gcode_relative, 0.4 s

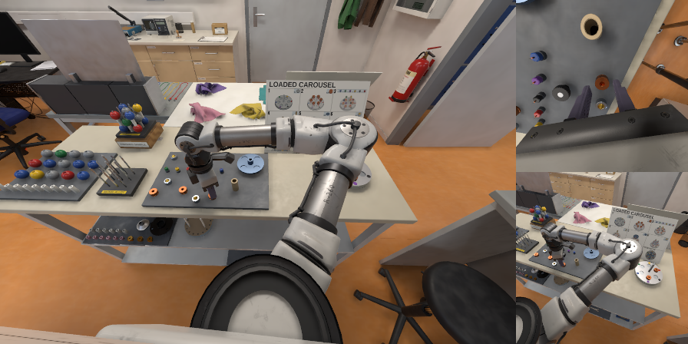R 579 198 55, 0 0 -100, -83 -56 0, 40. Base. Camera 248 6 544, 66 5 -75, 8 -100 0

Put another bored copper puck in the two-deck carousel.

G91 G1 X-0.3 Y0.5 Z-8.0 A-0.2 B0.0 C-0.2 S39.9
